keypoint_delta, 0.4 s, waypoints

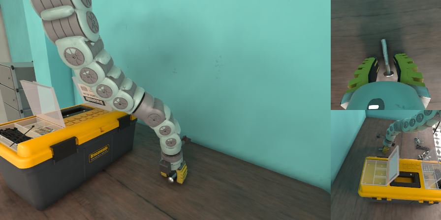R 55 417 527, 14 96 22, 86 -1 -51, 34. Camera 434, 2 31 95, 100 -6 0

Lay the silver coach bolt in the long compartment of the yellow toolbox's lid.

R500502500506500497498500501
